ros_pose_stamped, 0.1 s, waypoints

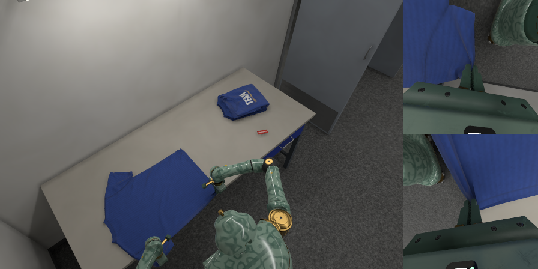R 498 -223 838, -1 0 -100, 100 0 -1, 3. L 372 263 846, -1 0 -100, -100 -5 1, 4. Base. Camera -82 287 2342, 52 -36 -77, -60 -80 -3
right_pose: {position: {x: 0.4985, y: -0.2231, z: 0.8384}, orientation: {x: -0.707, y: -0.707, z: 0.004, w: 0.003}}
right_gripper: {position: 0.0033}
left_pose: {position: {x: 0.3716, y: 0.2629, z: 0.8456}, orientation: {x: 0.725, y: -0.689, z: -0.003, w: 0.004}}
left_gripper: {position: 0.0038}
base: {forward: 0.0000, left: 0.0000, turn_left: 0.000}

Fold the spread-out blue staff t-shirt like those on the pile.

right_pose: {position: {x: 0.5055, y: -0.2221, z: 0.8533}, orientation: {x: -0.707, y: -0.707, z: 0.004, w: 0.005}}
right_gripper: {position: 0.0051}
left_pose: {position: {x: 0.3857, y: 0.2648, z: 0.8755}, orientation: {x: 0.725, y: -0.689, z: -0.003, w: 0.004}}
left_gripper: {position: 0.0060}
base: {forward: 0.0000, left: -0.0002, turn_left: 0.000}
